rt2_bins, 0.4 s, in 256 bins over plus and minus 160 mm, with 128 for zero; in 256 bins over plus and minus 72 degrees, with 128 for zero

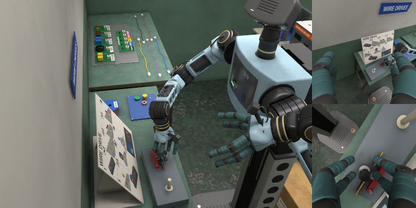R 382 -9 89, -13 20 -97, 82 57 1, 35, tips 19 -26 131, 19 25 131, -19 26 131, -19 -25 131. L 328 332 510, 74 -44 -51, -45 -89 10, 112, tips 19 66 131, 19 -66 131, -19 -66 131, -19 66 131. Base. Camera 596 837 1056, -15 -77 -62, -98 18 1

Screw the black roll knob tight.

0 125 117 128 127 129 212 175 128 128 128 128 128 128 128 128 128 128 128 128 128 128 128 128 128 128 0 128 128 128 128 128 128 128 128 128 128 128 128 128 128 128
